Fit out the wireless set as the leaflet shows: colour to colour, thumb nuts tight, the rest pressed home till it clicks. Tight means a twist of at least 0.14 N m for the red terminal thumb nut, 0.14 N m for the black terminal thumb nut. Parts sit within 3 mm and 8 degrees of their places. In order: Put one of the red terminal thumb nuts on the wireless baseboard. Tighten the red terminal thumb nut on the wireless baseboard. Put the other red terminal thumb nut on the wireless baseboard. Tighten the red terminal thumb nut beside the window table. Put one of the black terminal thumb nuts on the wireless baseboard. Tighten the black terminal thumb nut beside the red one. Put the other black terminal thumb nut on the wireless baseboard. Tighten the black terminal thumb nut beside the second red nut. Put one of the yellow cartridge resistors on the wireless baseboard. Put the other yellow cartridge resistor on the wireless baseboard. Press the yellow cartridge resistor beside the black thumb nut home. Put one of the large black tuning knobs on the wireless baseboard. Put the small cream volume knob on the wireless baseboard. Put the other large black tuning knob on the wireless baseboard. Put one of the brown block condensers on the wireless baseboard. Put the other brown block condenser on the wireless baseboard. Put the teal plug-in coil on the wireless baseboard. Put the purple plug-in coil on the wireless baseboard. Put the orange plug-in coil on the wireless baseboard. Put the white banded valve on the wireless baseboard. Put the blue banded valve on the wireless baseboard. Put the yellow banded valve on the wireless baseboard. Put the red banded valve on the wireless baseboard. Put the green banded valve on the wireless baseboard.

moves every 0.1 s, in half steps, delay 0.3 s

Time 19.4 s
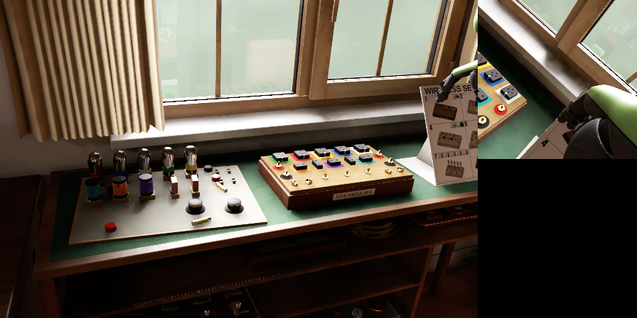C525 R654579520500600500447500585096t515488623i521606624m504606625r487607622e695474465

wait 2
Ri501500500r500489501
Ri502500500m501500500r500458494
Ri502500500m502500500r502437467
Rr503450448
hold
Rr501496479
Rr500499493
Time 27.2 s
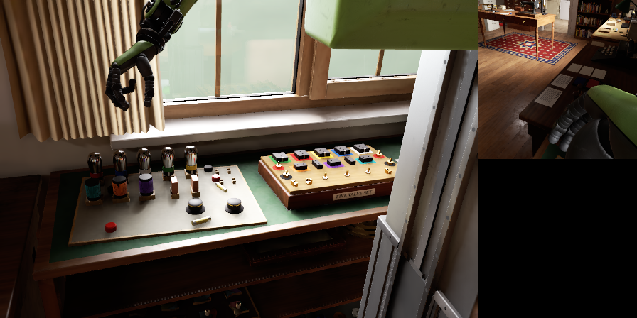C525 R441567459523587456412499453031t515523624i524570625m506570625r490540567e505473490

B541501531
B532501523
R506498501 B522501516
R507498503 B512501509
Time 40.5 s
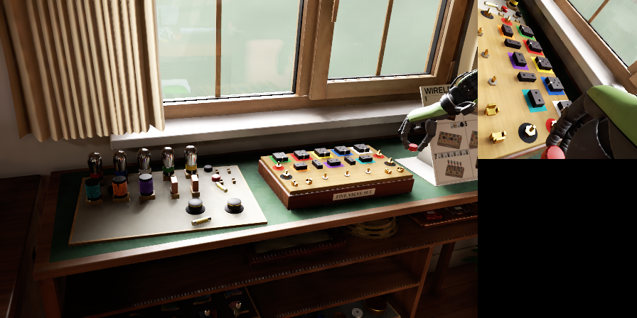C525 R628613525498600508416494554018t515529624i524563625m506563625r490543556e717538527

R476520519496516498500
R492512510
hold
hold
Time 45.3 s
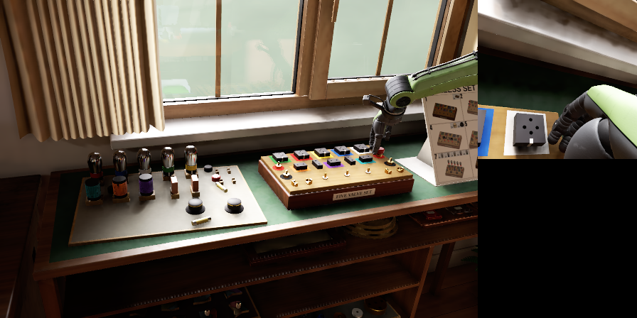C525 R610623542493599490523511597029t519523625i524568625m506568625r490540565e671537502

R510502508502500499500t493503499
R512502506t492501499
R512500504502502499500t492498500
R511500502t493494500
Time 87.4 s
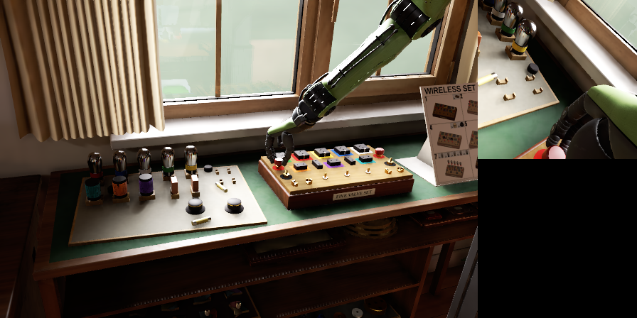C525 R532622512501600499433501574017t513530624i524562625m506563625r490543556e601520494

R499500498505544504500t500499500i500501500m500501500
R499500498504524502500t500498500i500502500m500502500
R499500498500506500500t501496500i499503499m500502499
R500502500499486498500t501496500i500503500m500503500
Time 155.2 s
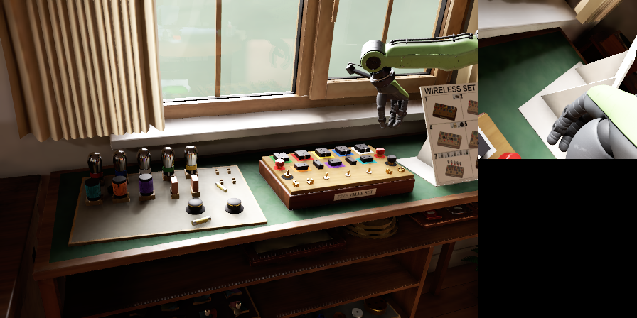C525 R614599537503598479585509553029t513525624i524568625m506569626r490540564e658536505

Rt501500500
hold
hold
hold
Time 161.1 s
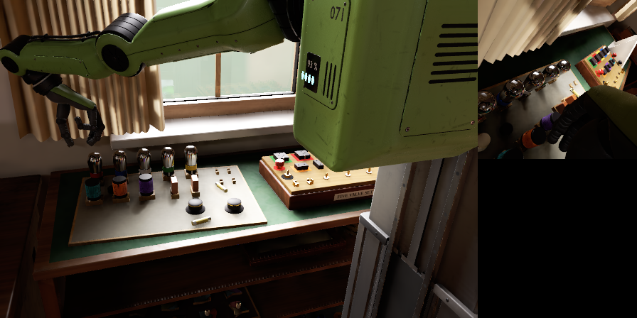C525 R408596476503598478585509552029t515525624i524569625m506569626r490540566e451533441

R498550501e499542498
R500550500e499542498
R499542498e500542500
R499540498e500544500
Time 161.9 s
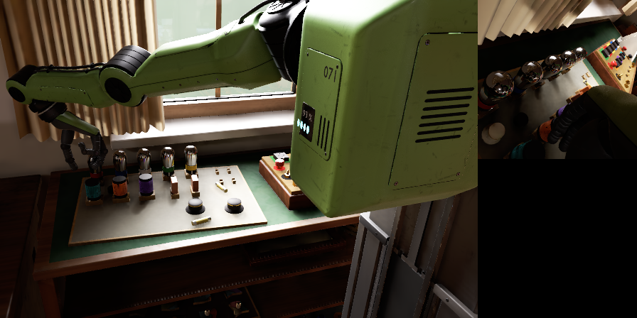C525 R408613476503598478585509552029t515525624i524569625m506569626r490540566e450549440

hold
hold
hold
R506500513502500499500
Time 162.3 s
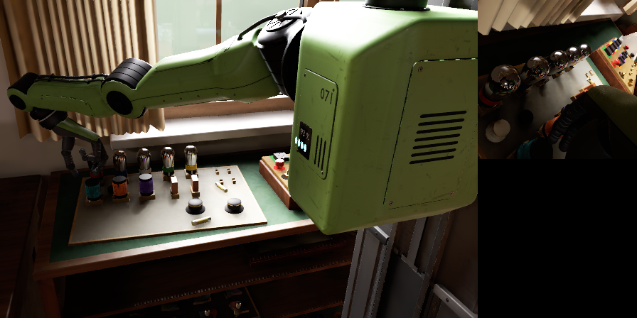C525 R408616476503598478585509552029t515525624i524569625m506569626r490540566e451553441

R514500529504500499500
R527500549508498497500
R536504562512496497500
R534516556518492495500
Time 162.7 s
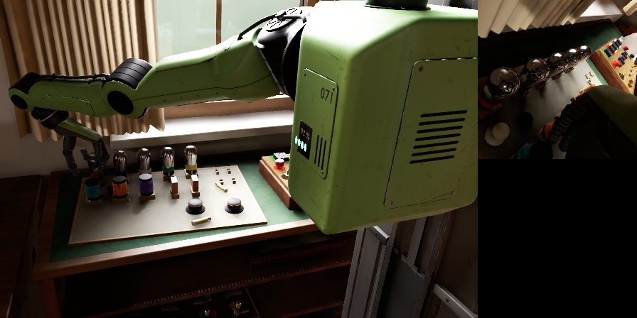C525 R409616478503598479585508553029t515525624i524569625m506569626r490540566e451553441

R527528542521488496500
R518534520515490497500
R508532504507496500500
R502520499
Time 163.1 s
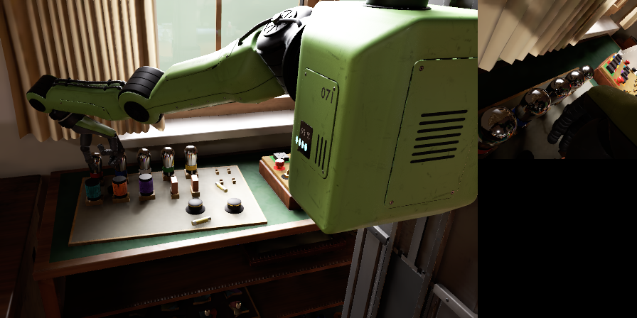C525 R416618490507599490582500557029t515525624i524569625m506569626r490540566e456558447

hold
hold
hold
hold
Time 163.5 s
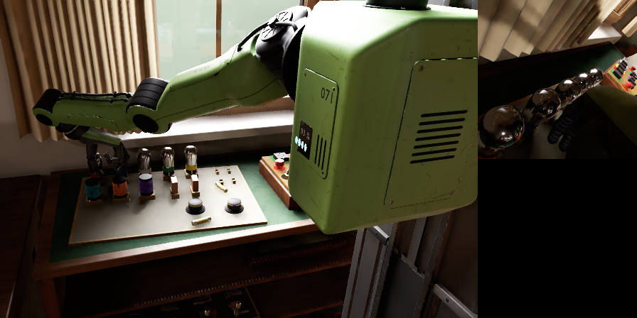C525 R418624492508600495581497559029t515525624i524569625m506569626r490540566e459564447

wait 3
R499510498503496501500
R499522498503492501500
R501528497503490501500
R502528499
R502526499501496502500
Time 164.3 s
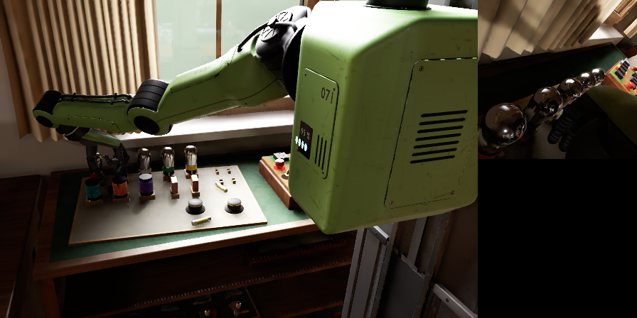C525 R417625492507600496579496561029t515525624i524569625m506569626r490540566e460565447

R502524499
R502520499
R500518500499500503500t500504500i500495500m500495499
R499516498t500509500m500494499
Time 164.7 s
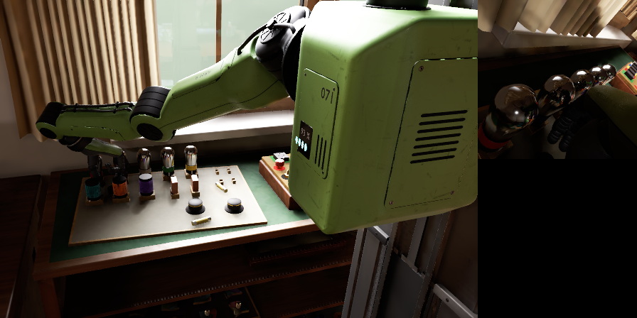C525 R418631492507600498576496564029t515525624i524569625m506569626r490540566e461568446

R501516497t500504500i500494500m500494500
Rt500504500i500494500m500495500
Rt500503499i499498499m500499499
Rt501509497i499496498m500497498r500500498
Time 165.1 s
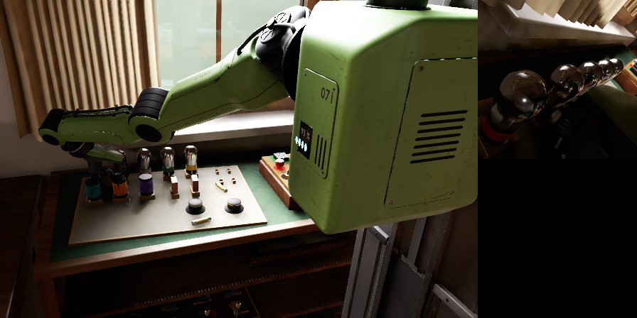C525 R418635491505600497576498564020t515529624i524565626m506565625r490540566e461568445

Rt501515495i499495497m500495497r500500497
Rt501510498i499496499m500496499
Rt501508498r500500497
Rr500500497
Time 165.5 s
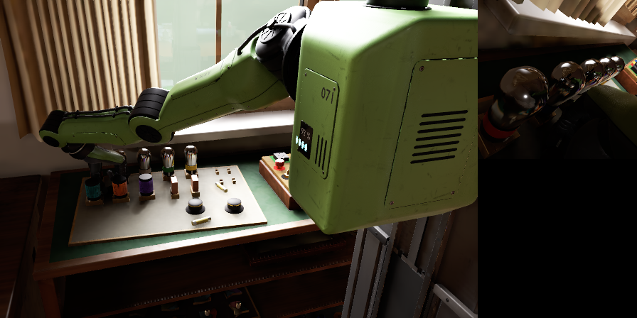C525 R418636491505600497576498564019t515530624i524564625m506564625r490541565e460568445

Rt501510497i499495498m500495498
Rr500500497
R498494501i499495499
R498486501r500501497
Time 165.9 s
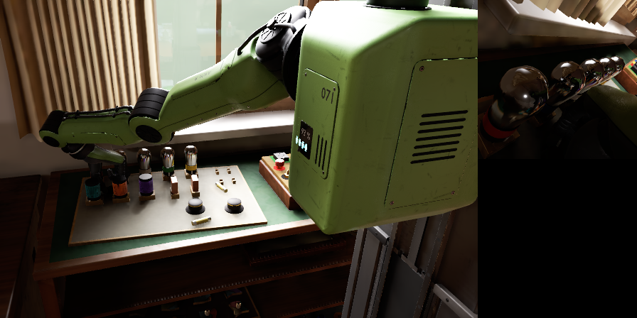C525 R418636491505600497576498564019t515530624i524564625m506564625r490541561e460568445

R498480501501500497500
R500478500
R500474500501500497500r500501499
R499468498501500497500
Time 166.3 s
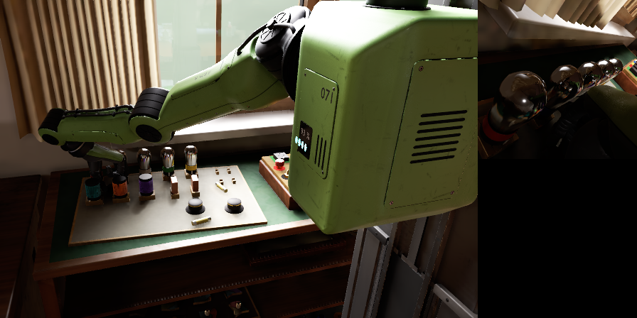C525 R418634491506600498576497564019t515530624i524564625m506564625r490541558e461568445

R497460499501502497500
R498454501498502497500
R496450505489500498500
R493452507484498498500
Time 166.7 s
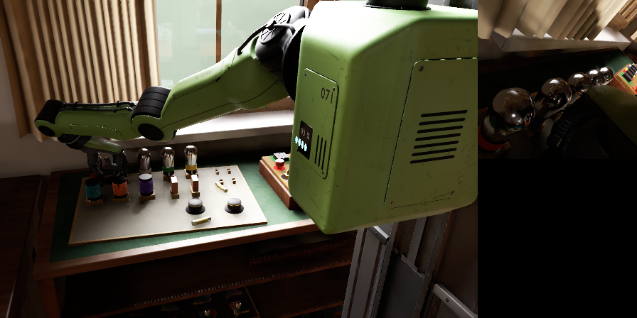C525 R418628491508600498576495564019t515530624i523564625m506564625r490542556e461568446

R487470506494482499500
R483492504508466502500
R488502500516458502500
R496502498517456501500t500511497i499494498m500495498r500501499
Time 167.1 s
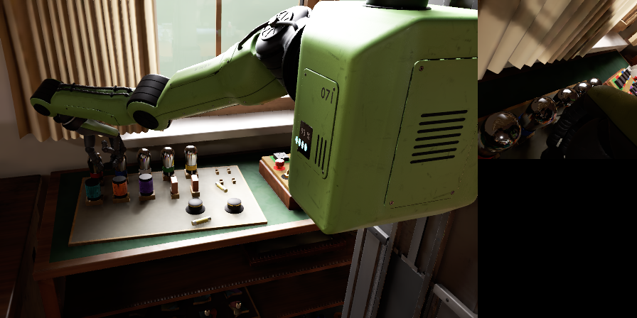C525 R416618492509599491575499566019t515530624i523564625m506564625r490542556e460563448

R504500492519456500500t500512497i499493498m500494498
R511500488519456497500
R520498480518452495500
R527496472520450494500i499494498
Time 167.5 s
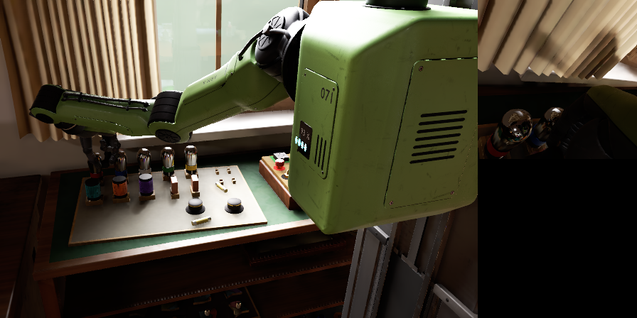C525 R414618493510599506551490585018t515530624i523564625m506564625r490543556e468571452

R530494469519450497500
R529494467517450496500
R525496469514452496500
R522498471511454495500
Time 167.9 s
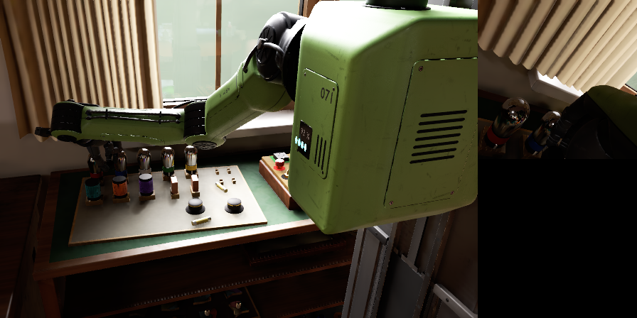C525 R419617489507597524517475595018t514530624i524563625m506564625r490543556e484578460

R520502472510456493500
R521504474509458492500
R518504476507462493500t502513496
R515502478506468494500
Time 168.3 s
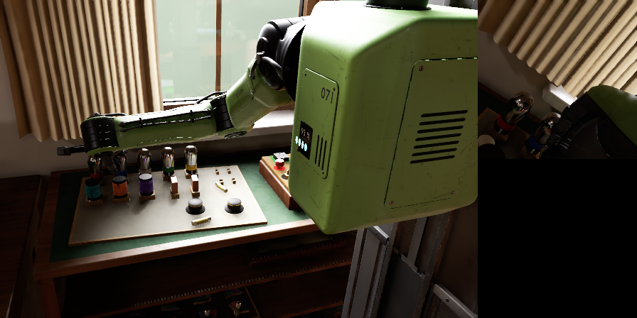C525 R425616483499593536481464591018t514530624i524563625m506564625r490543556e498575469

R507502486504482495500
hold
hold
hold
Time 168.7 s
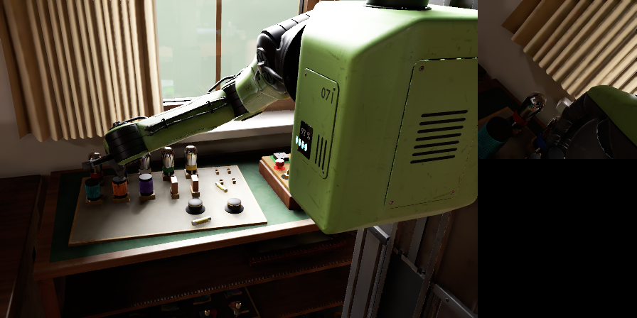C525 R428616479494591541456461581018t515530624i524564625m506564625r490543556e505567477

hold
R502500499500500500500
R502496499
R500486500e500488500
R500472500e500472500
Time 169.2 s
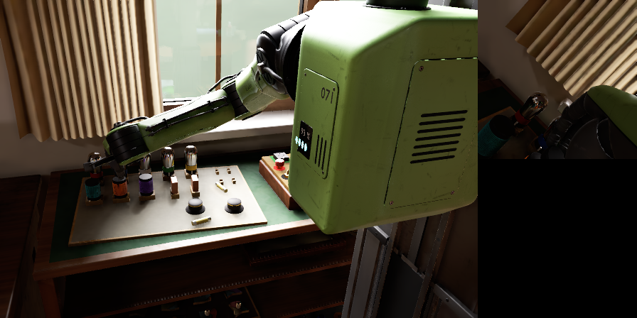C525 R428616478494591541455461581018t515530624i524564625m506564625r490543556e505567477

R500458500e500460500
R502448499e498454501
R500442500e497450502
R501446502e498452501
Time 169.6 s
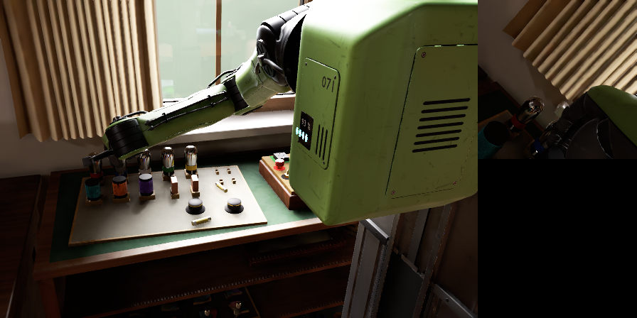C525 R428612478494591541455461581018t515530624i524564625m506564625r490543556e505564477

R501452502e500456500
R501456502e500456500
R501456502e500456500
R503454501e500456500
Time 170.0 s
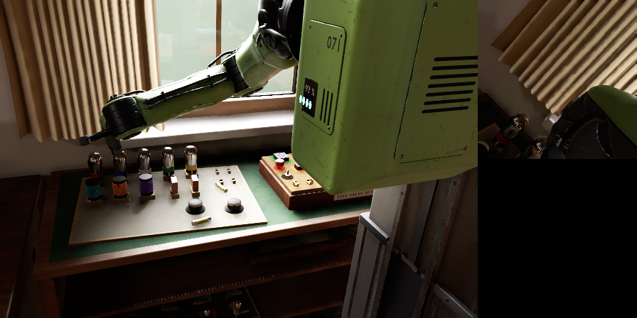C525 R428601478494591542456460580018t515530624i524564625m506564625r490543556e504553477

R503454501e500456500
R501460502e502458499
R501474502e503468498
R500488500
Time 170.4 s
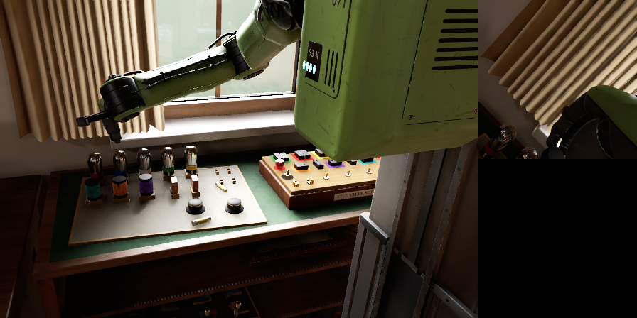C525 R428591478494591541456460580018t515530624i524564625m506564625r490543556e504543477

hold
R499500498
hold
hold
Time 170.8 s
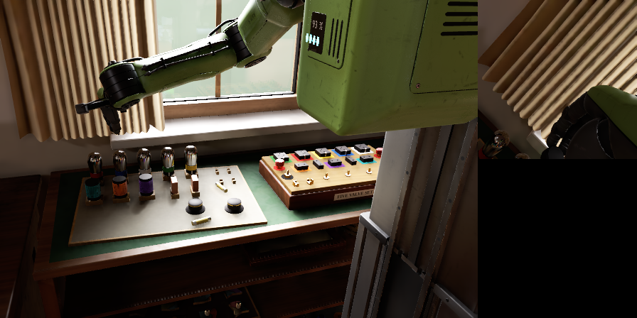C525 R428586479494591541455461581018t515530624i524564625m506564625r490543556e505536477

hold
B495500500
B486500500
B476500500
B467500500
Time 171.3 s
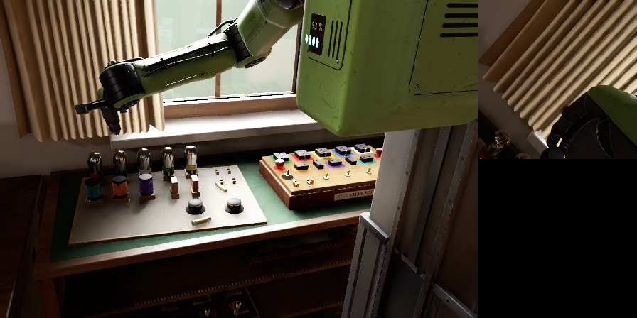C525 R428586478494591541455461581018t515530624i524564625m506564625r490543556e505537477

B459500500
Rt501512497m500493497 B452500500
B445500500
B439500500
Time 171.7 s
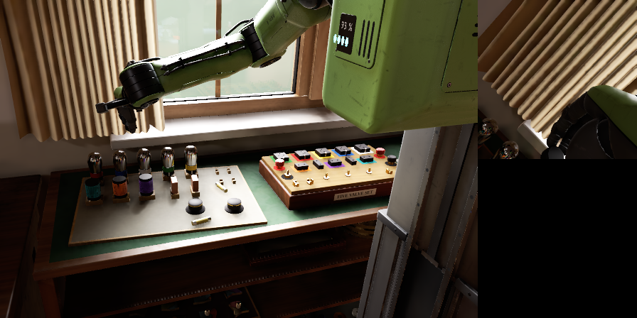C525 R439586482494591541455461581018t515530624i524564625m506564625r490543556e514537480

B435500500
B433500500
B432500501
B432500501
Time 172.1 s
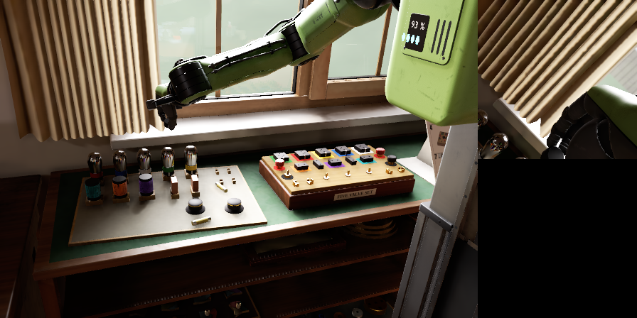C525 R463586490494591541455461581018t515530624i524564625m506564625r490543556e536537487

B434500500
B437500500
B442500500
B448500500
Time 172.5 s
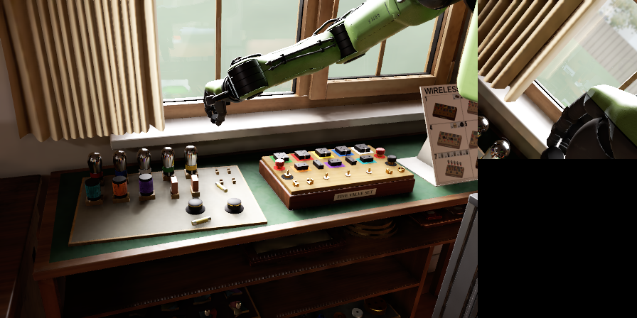C525 R491586499494591541455461580018t515530624i524564625m506564625r490543556e564536497

B455500500
B463500500
B472500500
B481500500
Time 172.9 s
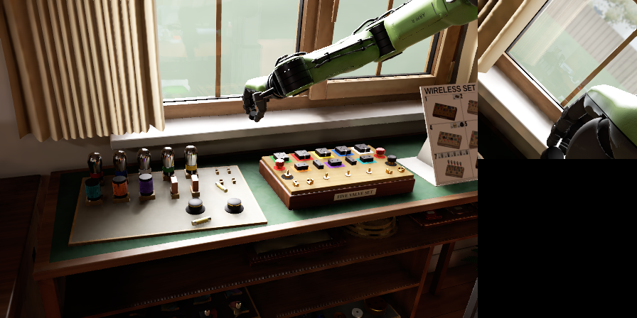C525 R515586507494591541455461580018t515530624i524564625m506564625r490543556e588536505

B491500500
hold
hold
R499502496502492496500 B500500500
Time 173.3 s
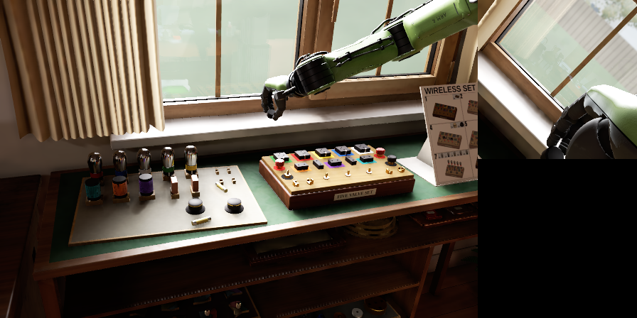C525 R525586511494591541455461580018t515530624i524564625m506564625r490543556e601536509

R506504494505480492500
R512508490507468488500
R513514484508458483500t502513496i500495499
R514524477508450476500
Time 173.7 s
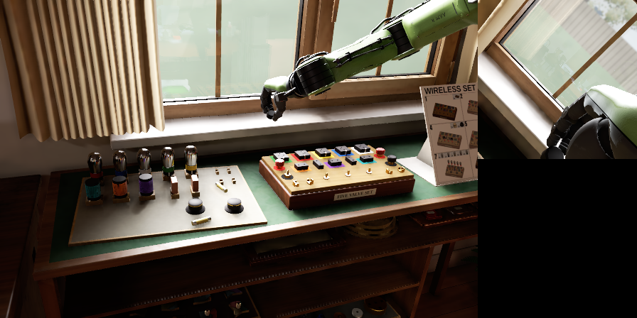C525 R525587510494591541451461578018t515530624i524564625m506564625r490543556e601536509

R513530472507448471500
R511536473506448472500
R507540474501446473500
R501546476497446473500
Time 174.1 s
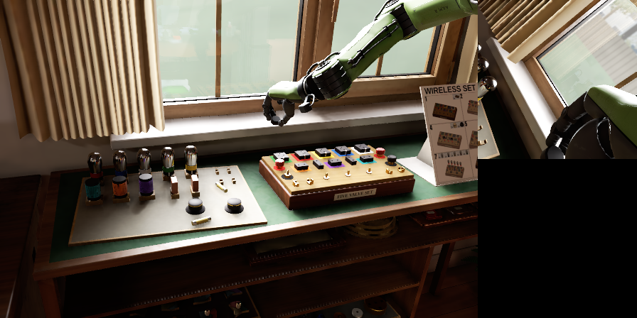C525 R528590507493589545423466554018t516530624i525564625m506564625r490543556e602524515

R494552476491448472500
R491554479484450475500
R491550482479454478500
R496546486474460479500
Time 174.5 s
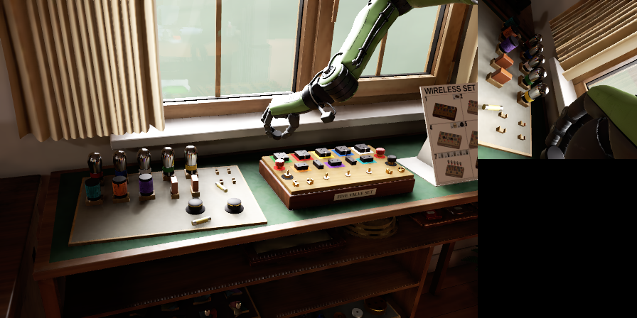C525 R528599501493590543403484518018t516530624i525564625m506564625r490543556e596510516

R503540491471464481500
R515534497468470480500
R525528502466474481500
R534522509470478484500
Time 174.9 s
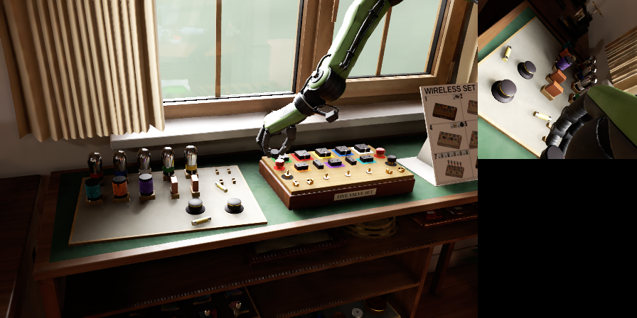C525 R527610497498597526401501486018t516530624i525564625m506564625r490543556e590505515

R536516512475484488500t500512496
R526512507489494498500
R512512500501502509500
hold
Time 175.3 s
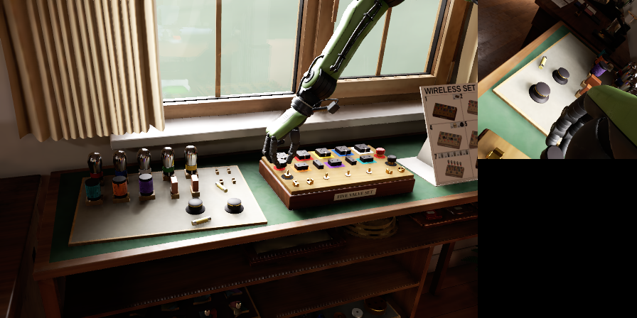C525 R534616498508600504406508467018t516530624i525564625m506564625r490543556e590505515

hold
hold
hold
R502502499501500502500
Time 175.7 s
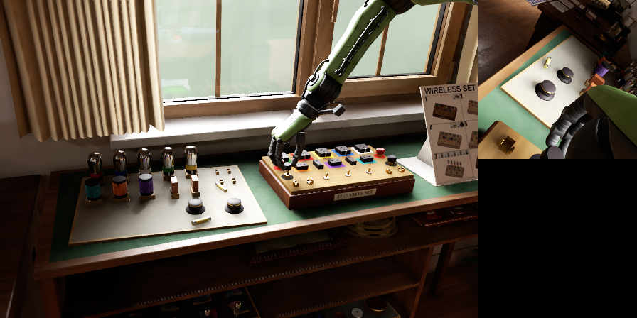C525 R536618498505600502406505466018t516530624i525564625m506564625r490543555e596509517

R506506501501500504500
R506508501501500509500
R504512499502500511500
R502512499501500509500
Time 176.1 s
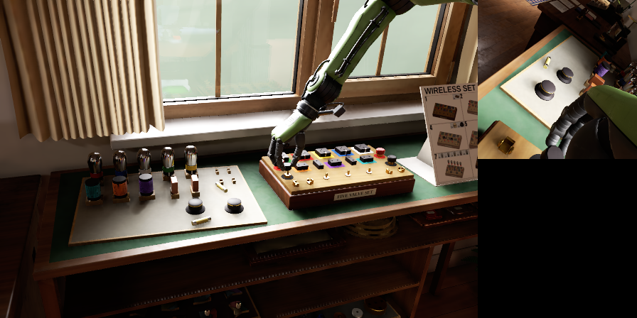C525 R536618498504600503406504466018t516530624i525564625m506564625r490543555e596509517

R502512499500500507500
R500510500499500506500
R500506500501500504500
hold
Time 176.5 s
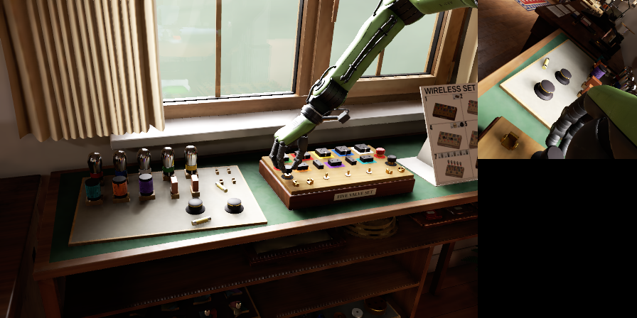C525 R537621498497600503406498466018t515530624i525563625m506564625r490543555e603515517

hold
R497504499494516499500t502516495i498494498
R498502497491534497500t503525491i498490497m499490496r500500501
R498502497492554495500t504528490m499490496
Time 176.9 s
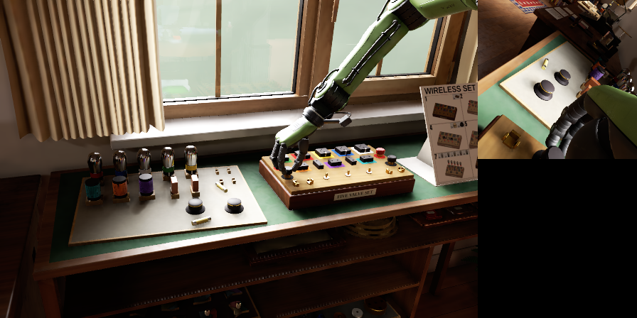C525 R537622498495600504406496466018t515529624i524563625m506563624r490543555e606518517

R497502499494570499500
R499502498496584505500
R499502498499590510500i498491497r500500499
R499502498502588511500
